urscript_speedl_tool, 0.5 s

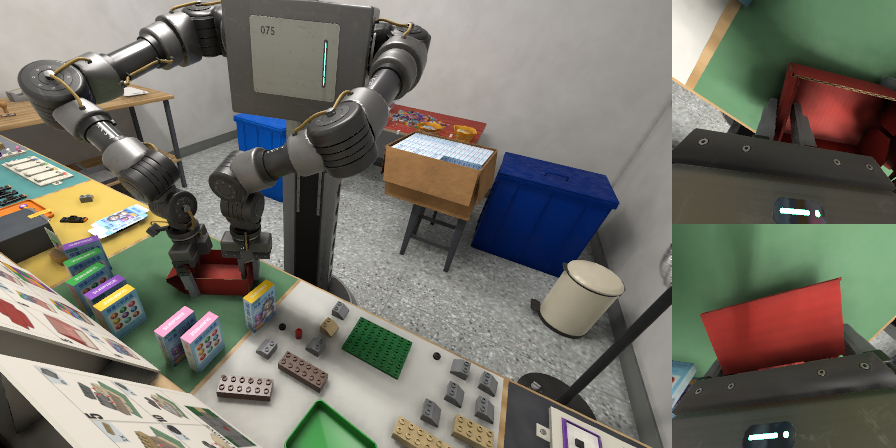R -291 578 569, 14 99 0, -2 1 100, 108. L -172 572 575, 0 100 0, -100 0 -4, 20. Base. Camera 592, 5 57 82, 100 -8 0

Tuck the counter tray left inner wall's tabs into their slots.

speedl(in_tool([0.000, 0.000, 0.000, 0.00, 0.00, 0.00]), a=5) # right
rq_move(16) # right
speedl(in_tool([0.001, 0.008, -0.006, 0.00, 0.00, 0.00]), a=5) # left
rq_move(210) # left
set_base([0.000, 0.000, 0.000])
